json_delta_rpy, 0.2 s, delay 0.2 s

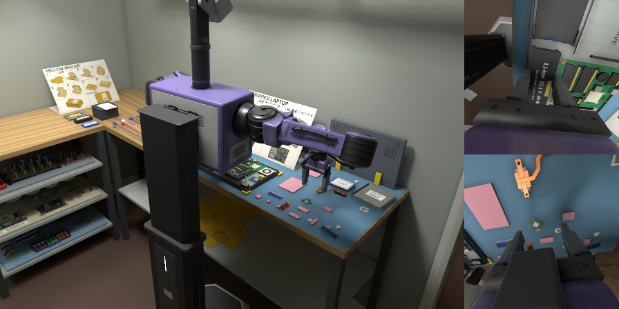R 339 -321 82, 0 0 -100, -8 -100 0, 77. L 273 71 50, -1 0 -100, 99 -11 0, 45. Base. Camera -841 -836 840, 70 55 -45, 62 -78 1

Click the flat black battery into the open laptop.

{"left": {"grip": 0.37}}
